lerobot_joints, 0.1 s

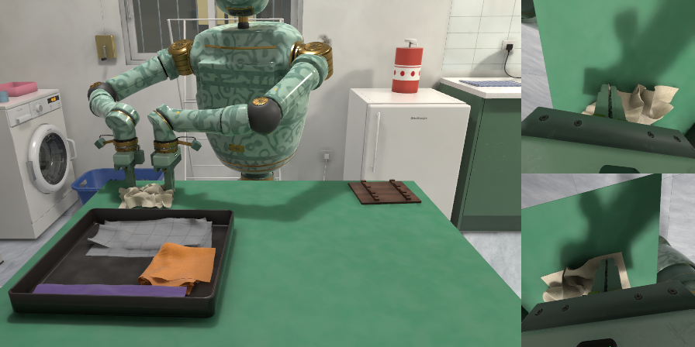R joints 70 43 -78 107 102 -107 -20, 455 -196 13, -1 -1 -100, -90 -44 2, 2. L joints 79 -1 -92 83 102 -104 48, 419 -80 13, 0 0 -100, 94 34 0, 3. Torso joints 282. Base. Camera 1291 643 479, -84 -41 -36, -44 90 -1
{"right_j1.pos": 70.4, "right_j2.pos": 43.2, "right_j3.pos": -78.2, "right_j4.pos": 106.6, "right_j5.pos": 102.0, "right_j6.pos": -107.2, "right_j7.pos": -20.0, "right_grip.pos": 2, "left_j1.pos": 79.2, "left_j2.pos": -1.5, "left_j3.pos": -92.1, "left_j4.pos": 83.3, "left_j5.pos": 102.5, "left_j6.pos": -104.2, "left_j7.pos": 48.4, "left_grip.pos": 2, "t1.pos": 281.9, "forward.pos": 0.0, "left.pos": 0.0, "turn_left.pos": 0.0}

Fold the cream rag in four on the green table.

{"right_j1.pos": 70.4, "right_j2.pos": 42.7, "right_j3.pos": -78.2, "right_j4.pos": 105.8, "right_j5.pos": 101.9, "right_j6.pos": -107.1, "right_j7.pos": -20.4, "right_grip.pos": 6, "left_j1.pos": 79.0, "left_j2.pos": -1.4, "left_j3.pos": -91.9, "left_j4.pos": 82.7, "left_j5.pos": 102.2, "left_j6.pos": -104.0, "left_j7.pos": 47.8, "left_grip.pos": 5, "t1.pos": 281.7, "forward.pos": 0.0, "left.pos": 0.0, "turn_left.pos": 0.0}
